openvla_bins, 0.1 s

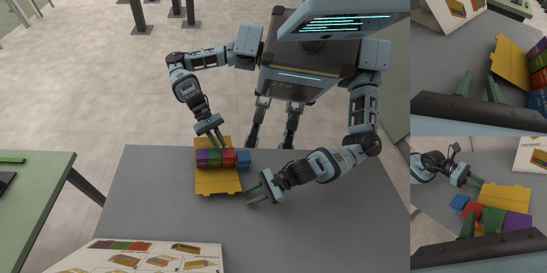R 60 37 793, 49 87 -2, -83 45 -32, 18. L 156 222 744, -81 50 33, -24 -77 59, 34. Base. Camera 747, -2 -61 -79

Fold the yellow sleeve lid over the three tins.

128 129 130 128 128 128 41 124 128 128 128 128 128 78 128 128 128
